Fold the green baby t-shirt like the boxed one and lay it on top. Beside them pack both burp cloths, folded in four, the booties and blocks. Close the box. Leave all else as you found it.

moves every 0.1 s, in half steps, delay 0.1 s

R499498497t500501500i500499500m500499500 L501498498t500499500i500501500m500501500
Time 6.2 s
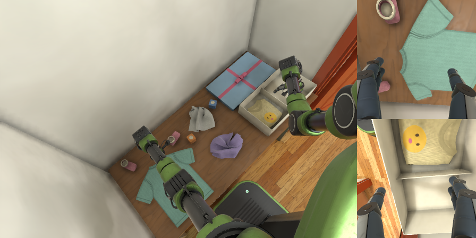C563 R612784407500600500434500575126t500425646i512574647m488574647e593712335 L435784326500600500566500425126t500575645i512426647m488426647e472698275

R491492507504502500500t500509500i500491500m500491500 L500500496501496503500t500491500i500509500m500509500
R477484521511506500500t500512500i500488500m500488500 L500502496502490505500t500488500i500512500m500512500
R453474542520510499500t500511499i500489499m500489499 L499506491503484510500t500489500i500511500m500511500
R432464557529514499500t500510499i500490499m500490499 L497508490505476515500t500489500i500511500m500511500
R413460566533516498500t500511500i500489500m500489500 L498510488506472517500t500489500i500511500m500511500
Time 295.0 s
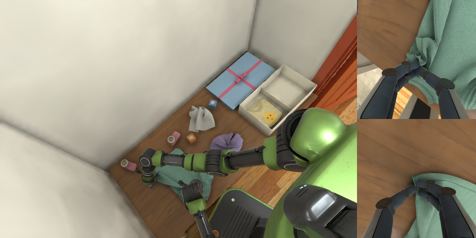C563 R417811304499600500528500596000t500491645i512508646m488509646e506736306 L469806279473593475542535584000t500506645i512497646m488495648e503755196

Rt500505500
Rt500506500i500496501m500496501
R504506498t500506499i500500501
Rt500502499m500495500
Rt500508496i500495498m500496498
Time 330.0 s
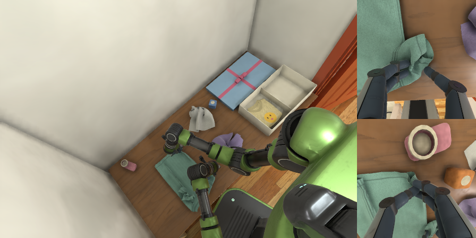C563 R452805344515598513573480565000t500498643i512501646m488500645e534750309 L498810310500600500585500552030t500524645i512478646m488477646e499754216

hold
Li500499501m500500501
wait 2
L500502497t500496500i500504500m500505500
L498504496
L496506495t500496500i500505500m500505500
L495506494t500496500i500504500m500505500
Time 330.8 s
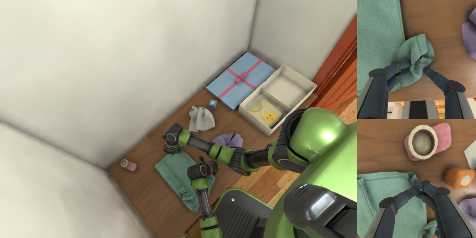C563 R452805344515598513573480565000t500498643i512501646m488500645e534750309 L498811310500600500585500552024t500521645i512480646m488480646e499754216

L495504494t500496500i500504500
L495504494t500496500i500504500m500504500
L495506494t500496500m500504500
Lt500495500i500503501
Lt500495500i500503501m500503501
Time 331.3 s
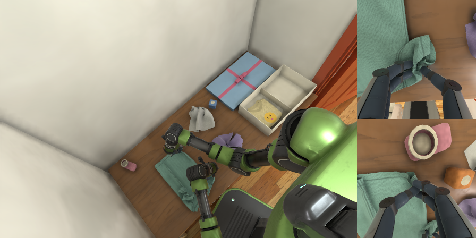C563 R452805344515598513573480565000t500498643i512501646m488500645e534750309 L496811309500600500585500552013t500516645i512486646m488486646e499754216

Lt500495500i500503501m500503501
Lt500495500i500504501m500503501
Lt500495500i500504500m500504500
Lt500495500i500504500m500504500
Lt500495500i500504500m500504500
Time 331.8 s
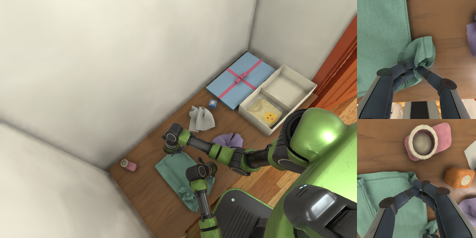C563 R452805344515598513573480565000t500498643i512501646m488500645e534750309 L496811309500600500585500552001t500509646i512491646m488490646e499754215

Lt500494499i500504500m500504500
L502506497t500493499i500505500m500504500
Lt500498499i500500499m500505500
Lt500493497i500504499m500504499
Lt500484492i500512495m500511495
Lt500476487i500518492m500517492
L502506497t500474485i500519491m500519491
hold
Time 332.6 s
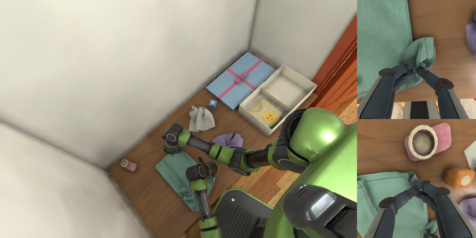C563 R452805344515598513573480565000t500498643i512501646m488500645e534750310 L496811309500600500585500552000t500506646i512493647m488492647e499754215

hold
L501498496502500497500
L498488493504500495500
L494476491506500492500
L490466487510500490500
L485462484512500487500
L482464481514500485500
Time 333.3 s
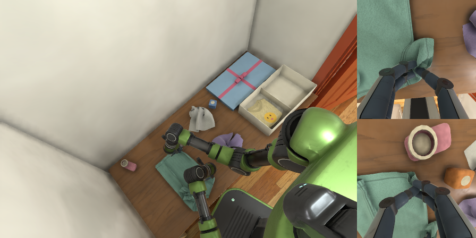C563 R452805344515598513573480565000t500498643i512501646m488500645e534750310 L495808308504600503585495552000t500506646i512493646m488492647e499754213

L480470480512500487500
L480474480511500488500
L484482481510500490500
L489486484506500492500
L493492490504500495500
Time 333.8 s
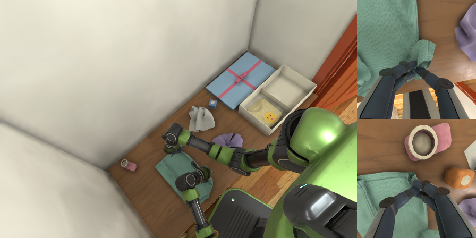C563 R452805344515598513573480565000t500498643i512501646m488500645e534750309 L491801305514598512584482551000t500506646i512493646m488492647e499755208

hold
L500500497
hold
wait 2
R496496495504500498500 L495496494502498497500
R493492490508500493500 L488492486504496491500
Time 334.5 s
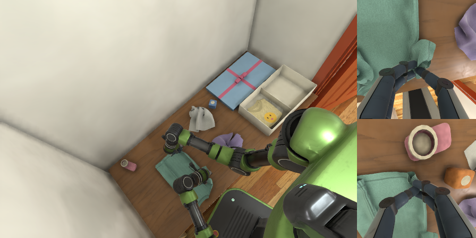C563 R452805344515598513573480565000t500498643i512501646m488500645e534750309 L490800303516598514584479551000t500506646i512493646m488493647e500755207

R485488484511500488500 L478490476506494485500
R480486477515500484500 L471490468508492479500
R475488474517500480500 L466494465510492477500
R473494472518500479500 L466498465512492477500
R470500473518500479500 L466504465515492476500
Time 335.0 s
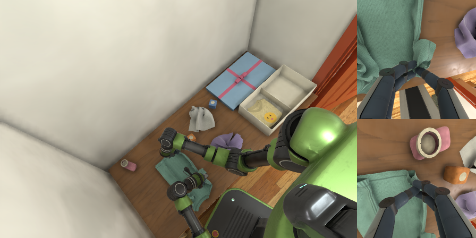C563 R449803341523595521571469563000t500498643i512501646m488500645e529748309 L486799299526595519578468553000t500506646i512493646m488493647e501755204

R469504472520500480500 L466508465515492476500
R469508472520500480500 L468514466517490478500
R470512470519500482500 L470520467516492479500
R474516475515500484500 L473526472514494481500
R478518479511500488500 L480526477512496484500
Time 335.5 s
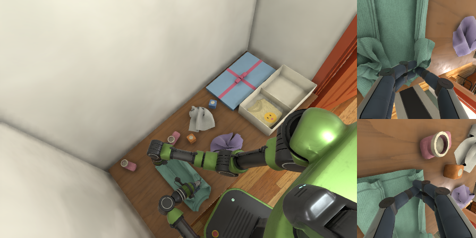C563 R443804336538586534564449557000t500498643i512501646m488500645e517743306 L479801292540586532568449553000t500506646i512493646m488493647e503755201

R485516486508500493500 L485524484508496489500
R490514490505500496500t500511494i500491495m500491495 L491518488506498495500
R496508495502500497500 L496512495504498498500
Rt500512494
Rt500514493i500488494m500489494
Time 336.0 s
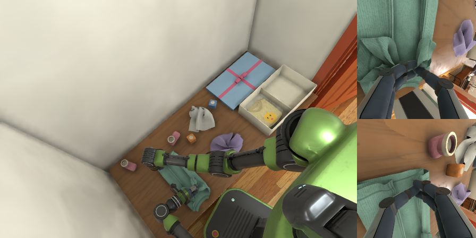C563 R439807333543581539561442554000t500498643i512501646m488501646e510739305 L475805289546580538562440551000t500506646i512493646m488493647e502755202

Rt500509495i500492496m500492496 L501500498
Rt500503498i500497498m500497498
Rt500499501i500501500m500501500
Rt500498501i500501500m500501500
Rt500499500 L501498498
R498496496 L496496495
R494496491 L493492490
R490496487 L489492484
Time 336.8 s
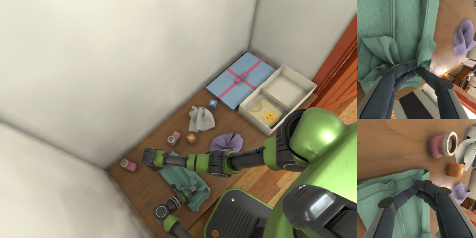C563 R439807333544581539560442554000t500495644i512503646m488503646e509739305 L475806288546580539561440551000t500506646i512493646m488493647e502755202

R488498486 L487494480
R485498486 L486498479
R485500486 L487500480
R490500490 L491502486
hold
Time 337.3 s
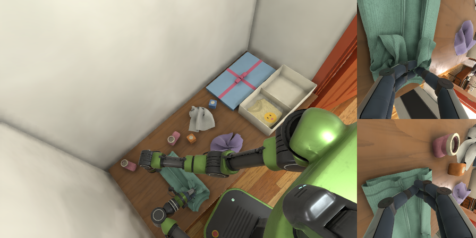C563 R436807330544581539560441554000t500495644i512503646m488503646e506736304 L472805285546580539561440551000t500506646i512493646m488493647e503755202

hold
L503498500
hold
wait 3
R503496500 L503496500t500476485m500518491
R503492500t500496501i500504500m500504500 L502494501t500484490i500512494m500512494
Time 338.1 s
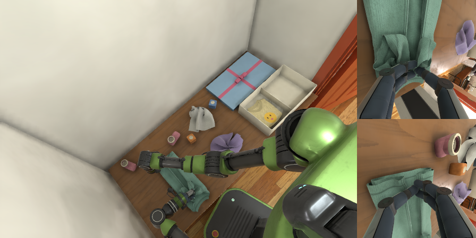C563 R435807329544581539560442554000t500495644i512503646m488503646e506736304 L471805284546580539561440551000t500506646i512493646m488493647e503755202

R503488500t500487502i500512501m500513501 L502492501t500501496i500497498m500498498
R503486500t500481502i500517501m500518501 L501492498t500515499i500486500m500487500
R503486500i500516501m500516501 L501492498t500518500i500484501m500484501
R503486500t500492500i500510500 L501490498t500516501i500486501
R504476498 L500478497t500507501i500494501m500494501
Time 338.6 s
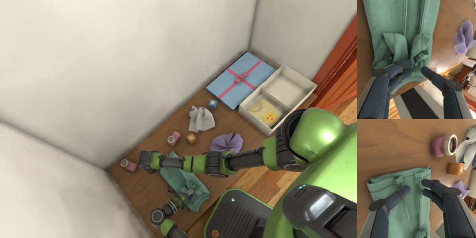C563 R435805329543581539561442554025t500478646i512520647m488520647e506736304 L471804284546580539561440551022t500520645i512481646m488481646e503755202

R504464498 L497460490t500501500i500499500
R506446495499500502500 L495442484497498500500
R510438493498500503500t500501500i500499500m500499500 L492434477496494502500t500499500
R515440494494500508500 L494442475491484506500
R521450496490500510500 L495456474486474509500
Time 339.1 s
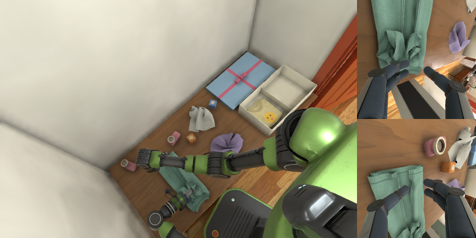C563 R436796328542582538561443555029t500477646i512522647m488523647e508738304 L470794281545581538561441553029t500523645i512478646m488477647e505755201

R527462500488500513500 L498470473482468511500
R531468506486500515500 L499478472480466513500
R537474510486500515500 L500484473479466514500
R542476511486500515500 L500486473479466514500
R546478512486502515500 L499486474479466514500
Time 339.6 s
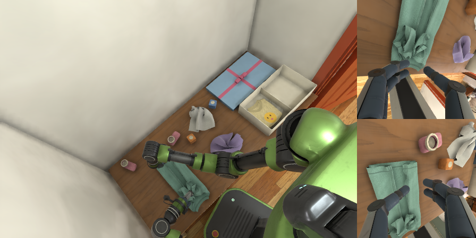C563 R442788329533589530567455560028t500477645i512522647m488522647e517743305 L468788275528589535550455574028t500523645i512478646m488477647e514754195

R546480512486500515500 L501486476480464513500
R549482512486500515500 L502488477480464513500
R550482510486500515500 L502486477480466513500
R551482508486500515500 L500484480479466512500
R552482507485500516500 L499482482478464509500
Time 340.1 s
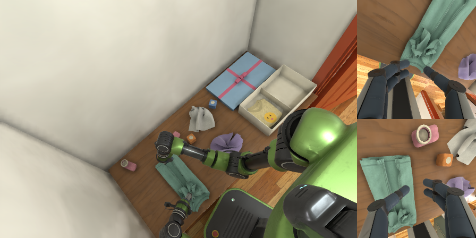C563 R451784331522595521571469563028t500477645i512522647m488522647e529749305 L468786270512596526533471590028t500523645i512478646m488477647e522751187

R556482505485500516500 L500482483478464506500
R560482503482500517500 L499480484479464504500
R566484499482500517500 L501480486479464504500
R567484498484500518500 L501480486479464502500
R566486495485500516500 L501480488480466503500
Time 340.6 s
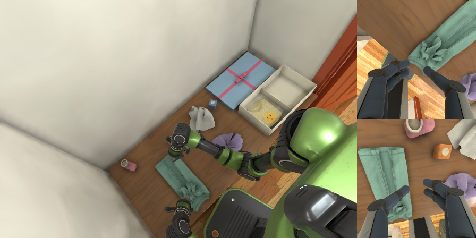C563 R463781331510599509574487566028t500477645i512522647m488522647e543753304 L467782266502599512508488599028t500523645i512478646m488477647e523750181

R564486495486500515500 L500482490483468502500
R554490495489500512500 L500484493486474502500
R540494497491500508500 L501488496489480502500
R524496498
hold
